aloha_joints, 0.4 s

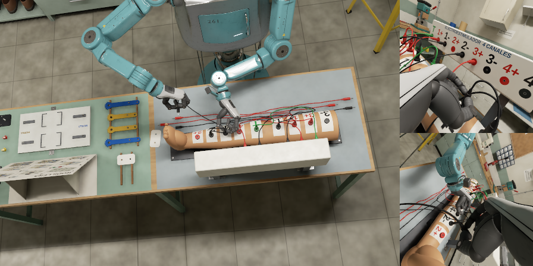R joints 55 65 -49 119 90 -60 -52, 442 -220 274, 39 0 -92, 2 100 0, 1, tips 17 34 107, 19 57 107, 7 44 66. L joints 34 -2 -72 80 -45 -81 159, 522 -55 157, 80 -45 -40, -51 -86 -5, 1, tips 18 -35 106, 18 -58 108, 7 -44 66. Torso joints 390. Base. Camera 1070 14 1808, -32 -10 -94, 8 99 -13
[0.592, -0.029, -1.260, 1.398, -0.789, -1.415, 2.770, 0.01, 0.018, -0.035, 0.106, 0.018, -0.058, 0.108, 0.007, -0.044, 0.066, 0.952, 1.136, -0.852, 2.076, 1.569, -1.046, -0.904, 0.01, 0.017, 0.034, 0.107, 0.019, 0.057, 0.107, 0.007, 0.044, 0.066, 0.390, 0.000, 0.000, 0.000]

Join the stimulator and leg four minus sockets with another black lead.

[0.587, -0.032, -1.263, 1.387, -0.794, -1.410, 2.779, 0.00, 0.018, -0.037, 0.105, 0.019, -0.055, 0.107, 0.007, -0.044, 0.066, 0.952, 1.135, -0.852, 2.075, 1.569, -1.046, -0.905, 0.00, 0.018, 0.037, 0.106, 0.019, 0.055, 0.106, 0.007, 0.044, 0.066, 0.390, 0.000, 0.000, 0.000]
